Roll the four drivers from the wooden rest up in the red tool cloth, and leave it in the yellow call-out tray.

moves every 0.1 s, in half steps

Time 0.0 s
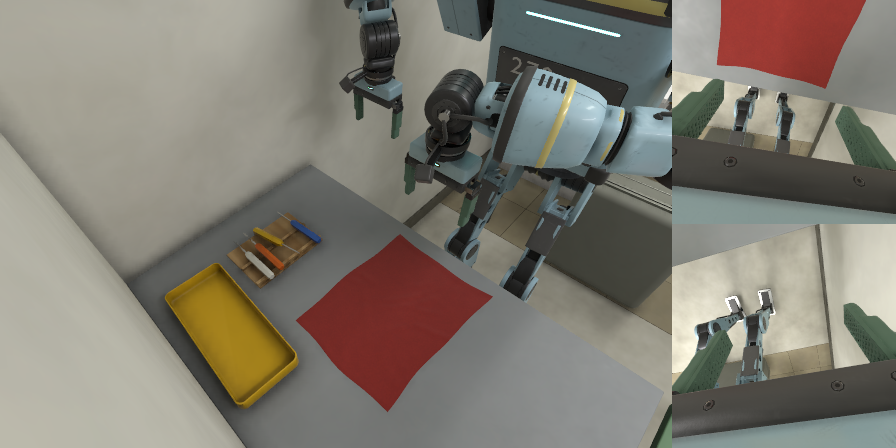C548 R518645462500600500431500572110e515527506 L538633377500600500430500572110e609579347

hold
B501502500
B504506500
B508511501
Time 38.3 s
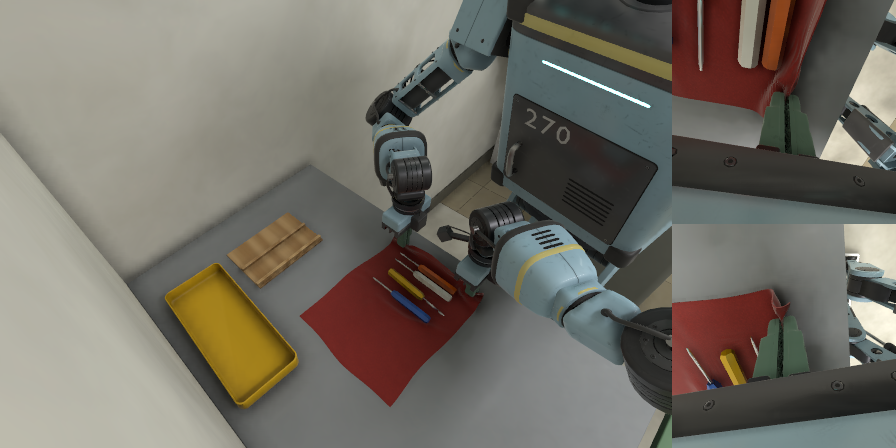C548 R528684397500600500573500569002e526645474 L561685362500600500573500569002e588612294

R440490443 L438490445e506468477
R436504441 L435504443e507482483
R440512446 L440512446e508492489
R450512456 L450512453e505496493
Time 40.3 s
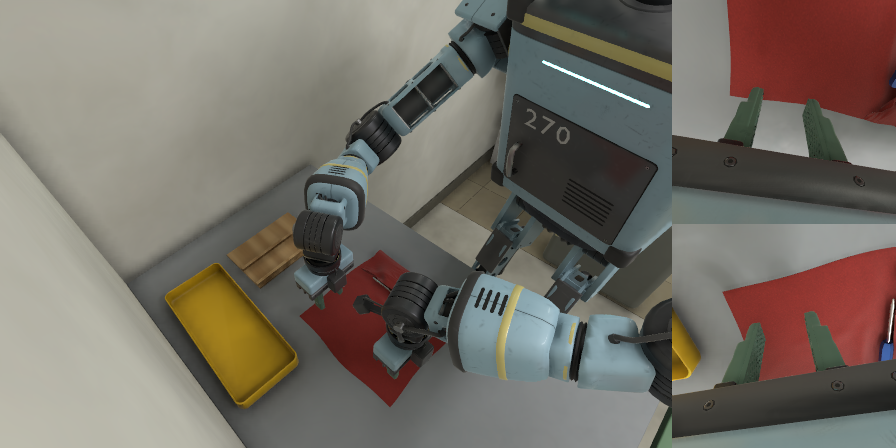C548 R483679357501600500573499569040e513631430 L518680320500600500573500569040e586602291

R441498449 L443498446
R458502466 L462500464
R480500483 L483498483
hold
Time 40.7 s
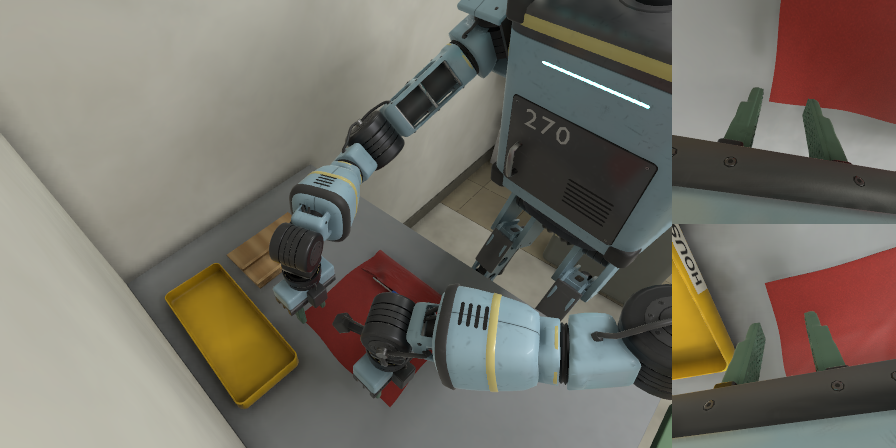C548 R476679351500600500573500569040e513624419 L512680313500600500573500569040e583602295

hold
hold
R492520497 L492522497
R488540496 L487542494
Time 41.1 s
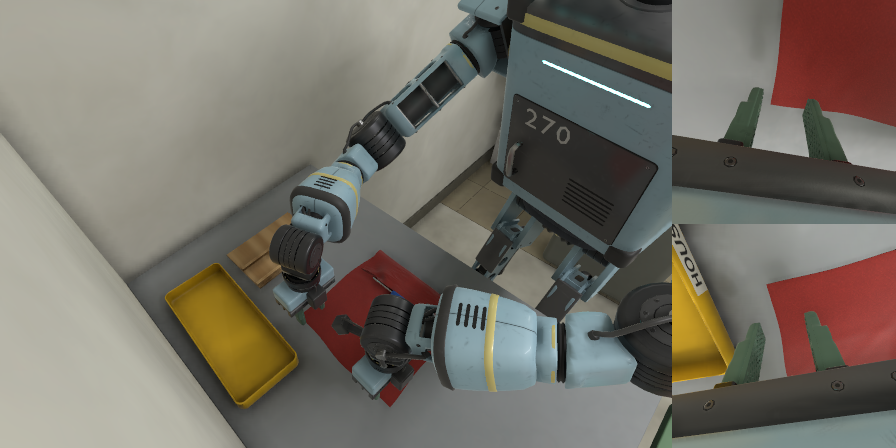C548 R475682350500600500573500569040e513624418 L511683313500600500573500569040e582603296

R488550496 L488550496
R491544499 L489542495
R496534499 L494536498
R499528502 L500528500
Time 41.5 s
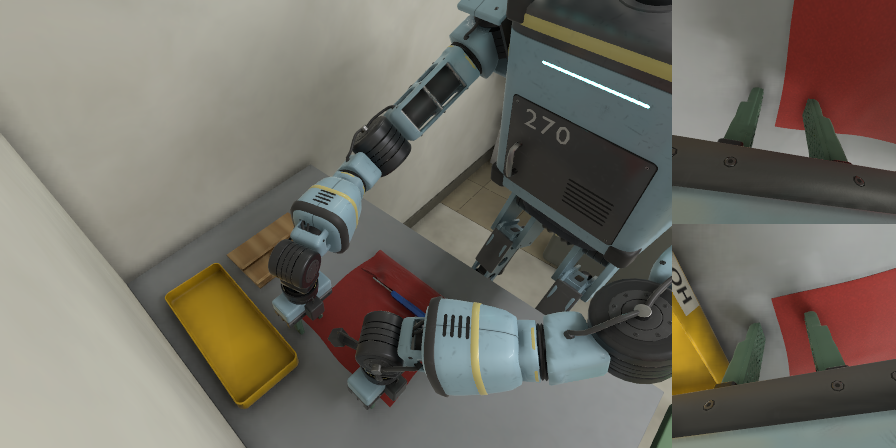C548 R474690350500600500573500569040e515624414 L509691312500600500573500569040e580609302

R500516500 L500514500
hold
hold
R500508500500500500460 L500508500500500500460
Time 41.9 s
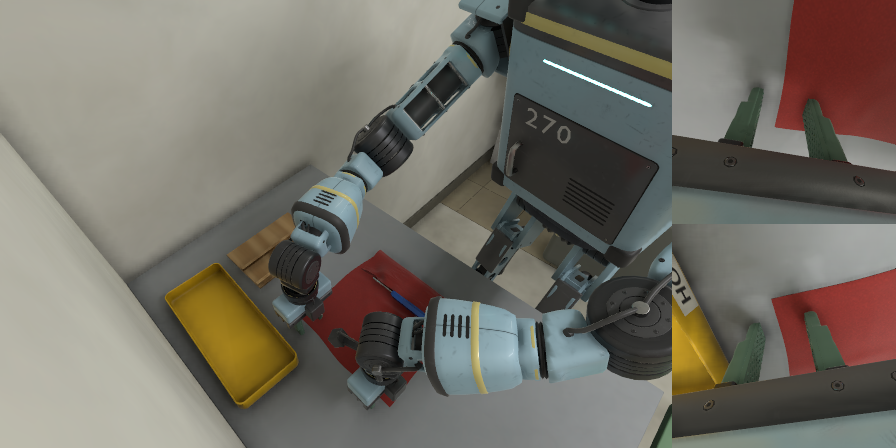C548 R474690350500600500573500569040e516624413 L509691312500600500573500569040e580609303

R500506500 L500506500
hold
L499504494
hold
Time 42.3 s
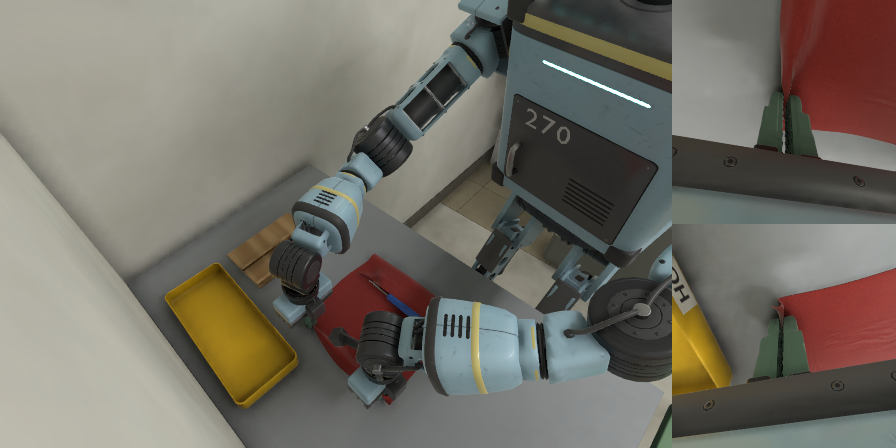C548 R474690350500600500572500569002e516624413 L509691313500600500573500569005e580609302

hold
hold
hold
R505488503 L504486505
R515468510 L511466512
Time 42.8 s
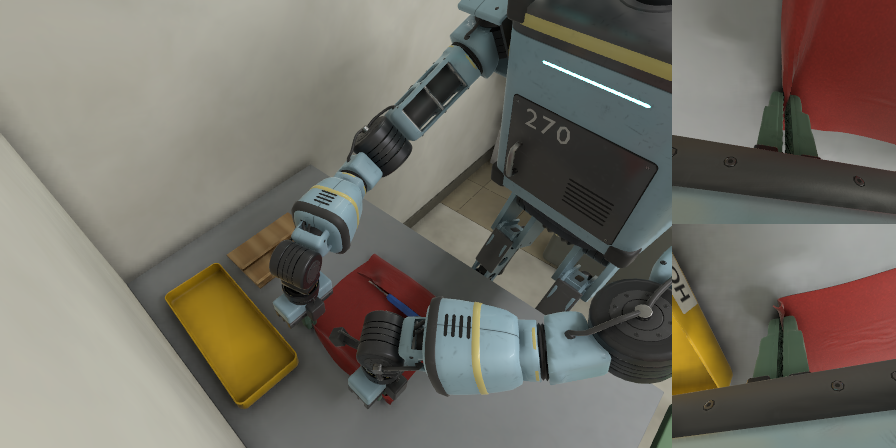C548 R474690350500600500573500569002e515625415 L509691313500600500573500569005e581609301

R528442522e480510557 L523442526e515458461
R542432534 L541434539e521452456
R554438548 L556436549
R563448556 L566448556
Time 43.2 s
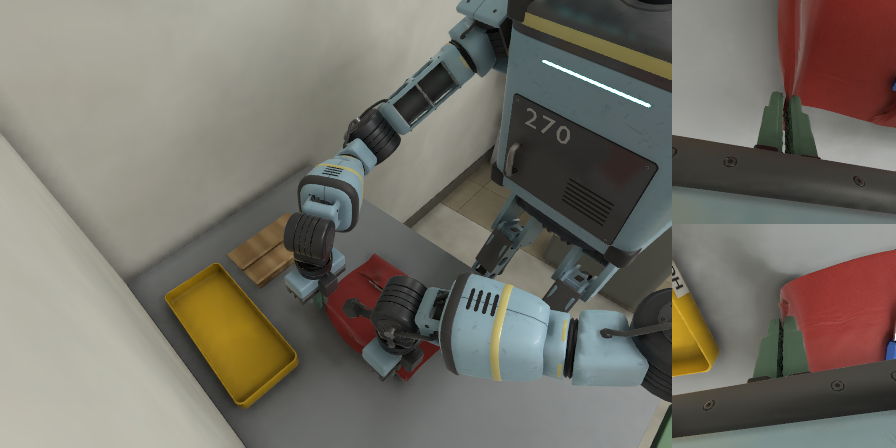C548 R482677357499600499572501569002e512629428 L517677321499600500573501569005e585600292

R567456561 L568458560
R570466564e488506577 L573466563
R574482566e476486583 L575480567e511486484
R577494568e478478584 L577494568e509494491
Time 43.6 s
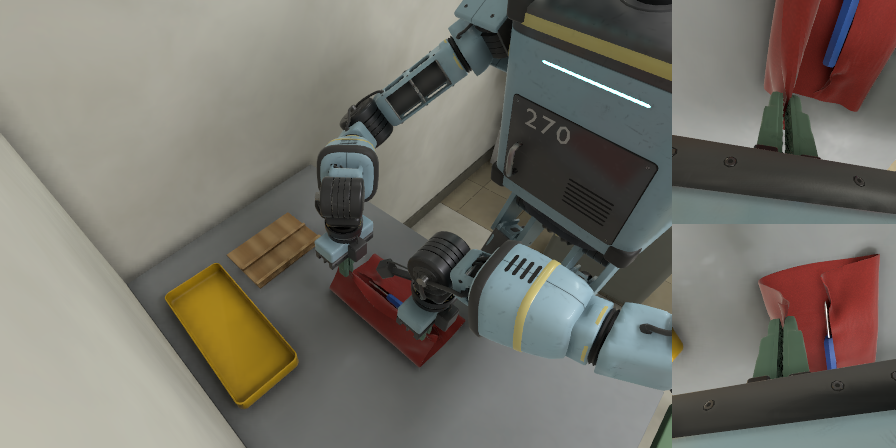C548 R497669370499600500572501569002e509630445 L532670334499600500573501569005e589596287

R577506568e492492578 L577508568e504508498
R577514568e509508572 L576514565e500516503
R575528567e519520567 L576528565e497524508
R572534565e524520563 L573534563e494530515
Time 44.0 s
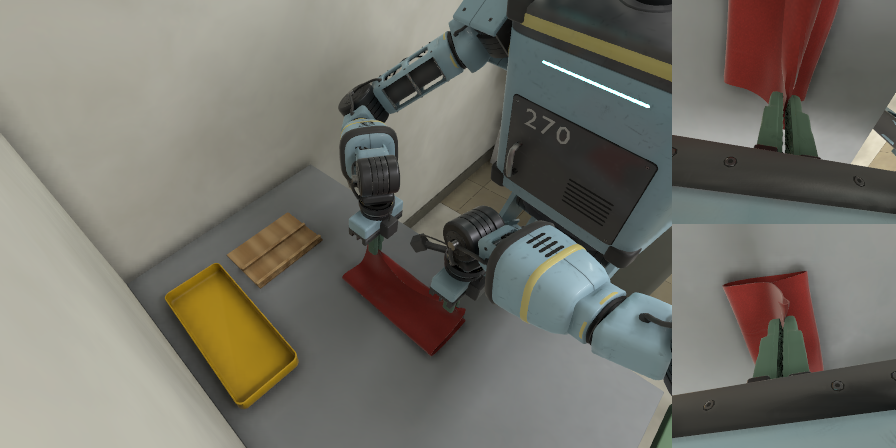C548 R513672385500600500572500569002e509631461 L548673349499600500573501569005e590599287

R570540564e527518563 L569540562501500498500e492536519
R566542559 L565540560e491540523
R554544548 L556544549e493540524
R544546538 L544546538
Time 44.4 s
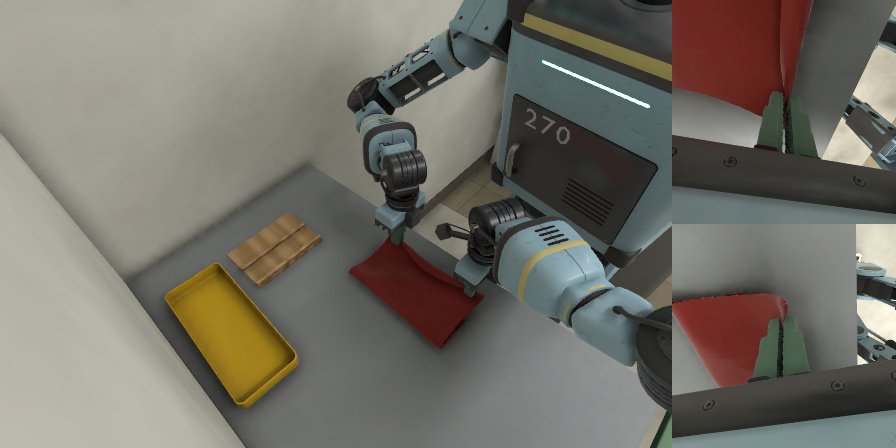C548 R527681398500600500572500569002e515635473 L561682361500600500573500569005e588607292

R531542529e530518531 L532542527
R522536520 L522536520
R512522511 L512522511
R505508503500500500538 L505508503500500500535
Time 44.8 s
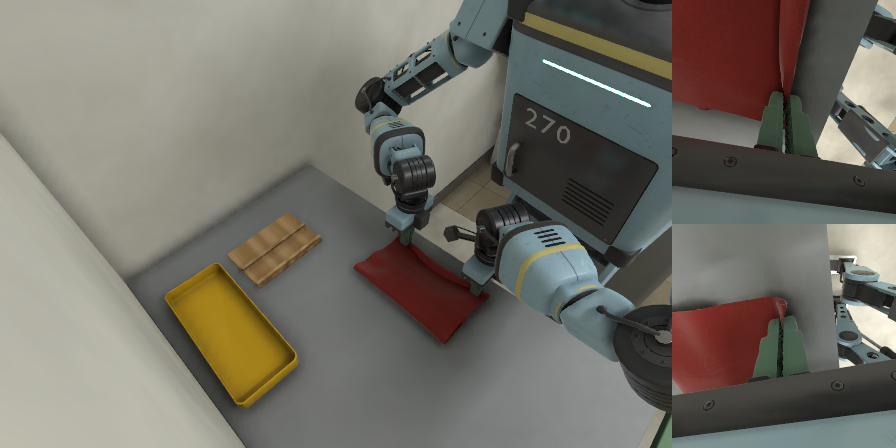C548 R532688402500600500572500569002e519637478 L566689366500600500573500569005e588613295

R500498500 L500498500
R500494500 L500492500
R500482500 L500476500
R500470497500500500514 L500460493
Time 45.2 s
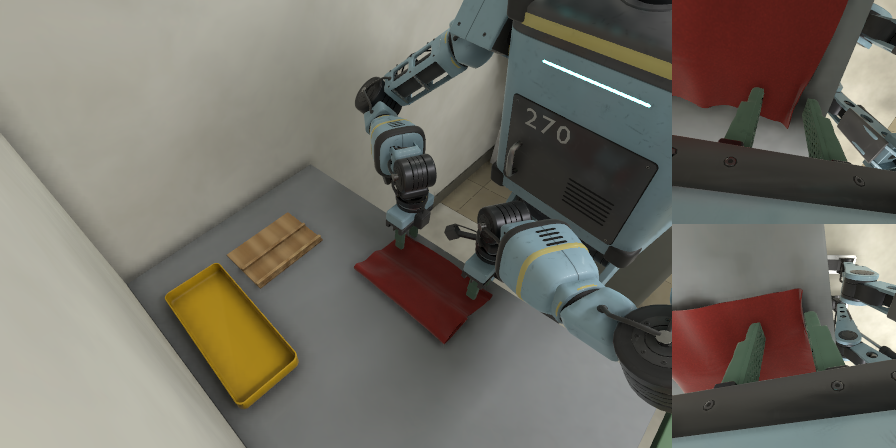C548 R532686402500600500572500569040e519637478 L566687366500600500573500569040e588612295

R501464484 L500458468
R506466467 L502464438
R513478443 L503470412
R517490424 L503476397
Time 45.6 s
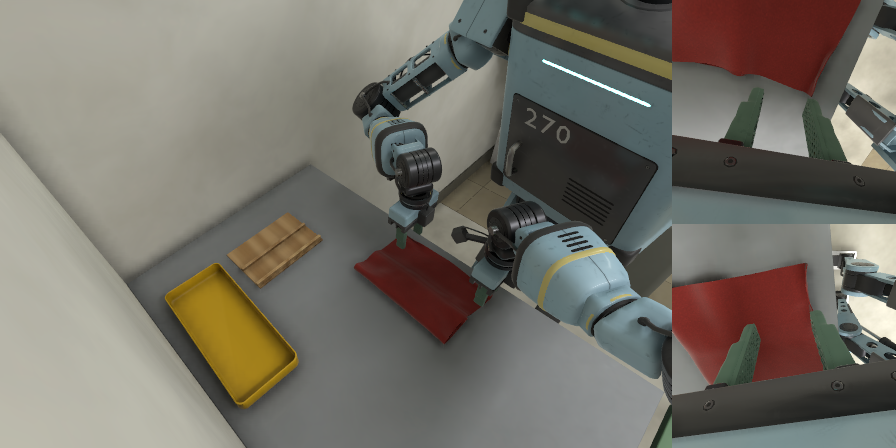C548 R533680396500600500572500569050e518639470 L567679354500600500573500569040e594604285

R519494413 L503480390e574454432
R516494414 L503480390
R515496423e502508416 L503478390
R513498439e501502435 L504480393
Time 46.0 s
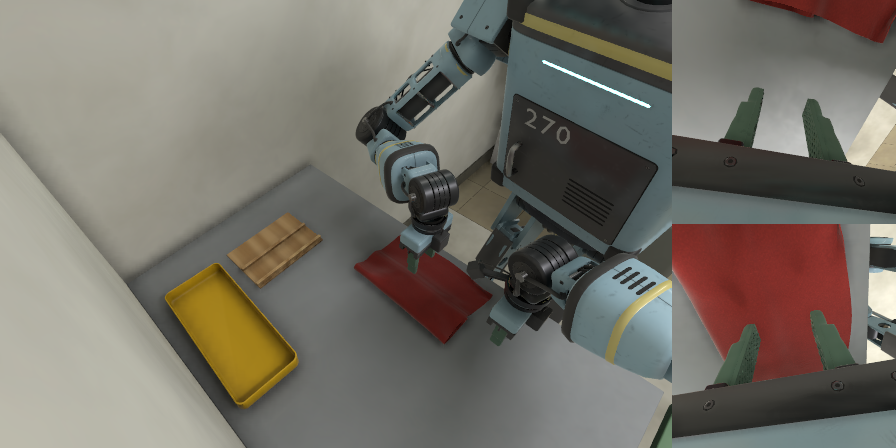C548 R537679378500600500572499569050e519643450 L568674331500600500573500569040e612595272

R508498464 L503482402
L501486418
R500500500 L502490452
hold
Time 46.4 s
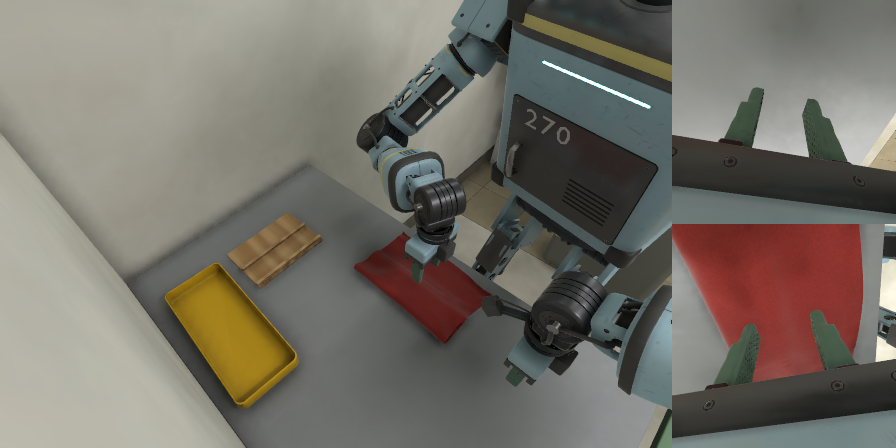C548 R538678373500600500572500569050e519643445 L569671314500600500573500569040e624591267

L500500500
hold
R500504500
R500520500
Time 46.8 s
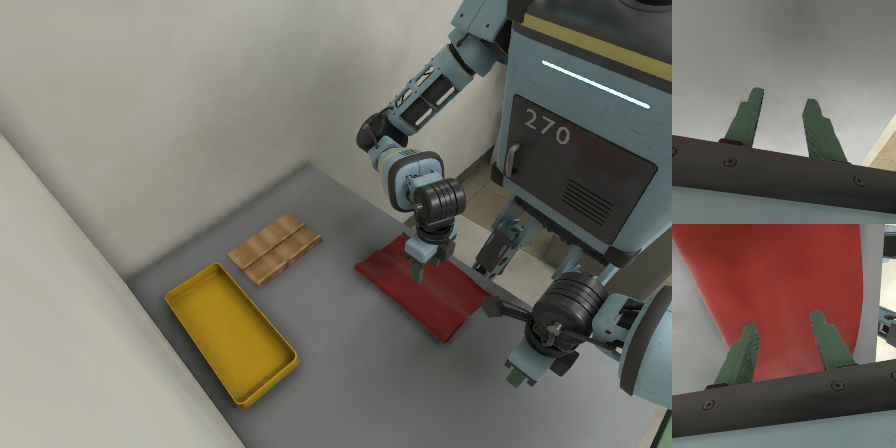C548 R538679373500600500572500569050e519643445 L569671314500600500573500569040e624591267

R499536502
R499536502
R497526498
R481514482
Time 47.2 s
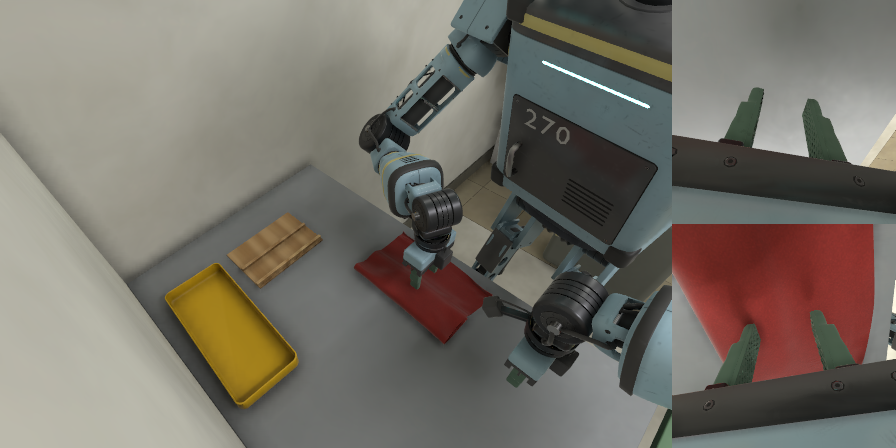C548 R538685373500600500573500569050e521644447 L569671314500600500573500569040e624591267

R462506464
R452504454
R447502451e487480459
R445502449e486478456
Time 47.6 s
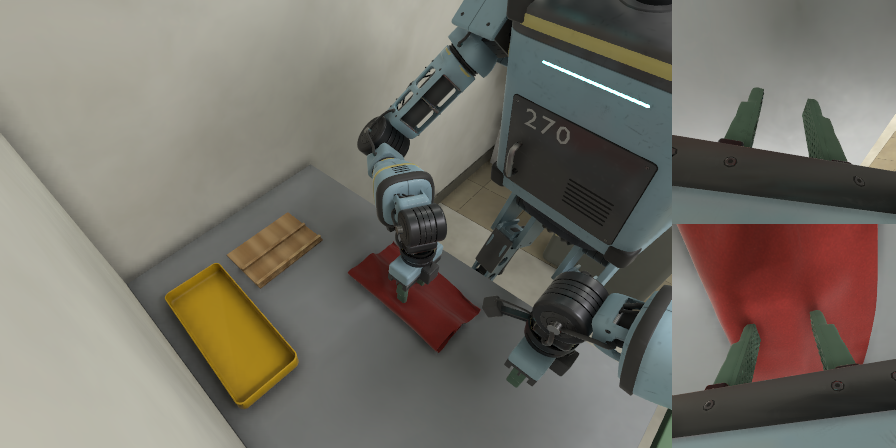C548 R528686364500600500573500569050e519641440 L569671314500600500573500569040e624591267

R445504449e490478454
R445502449e493478454
R445504449e494478452
R445504449e497476449
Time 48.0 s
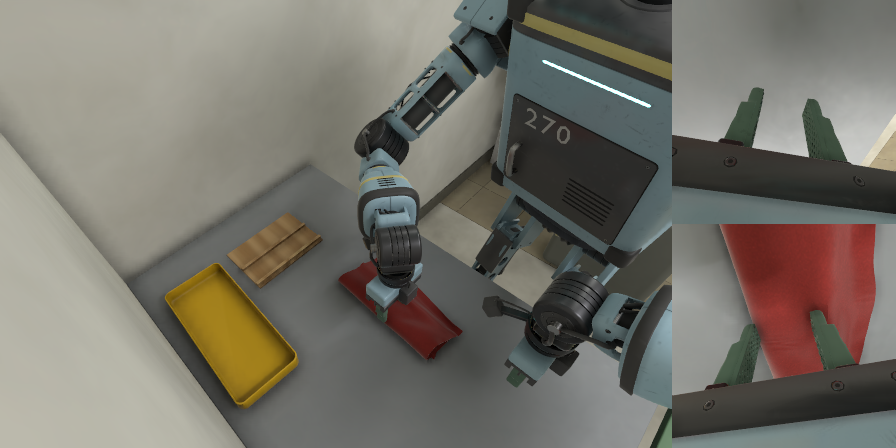C548 R517686353500600500573500569050e517637430 L569671314500600500573500569040e624591267

R445502449
R445502449
R445504449
R447504451
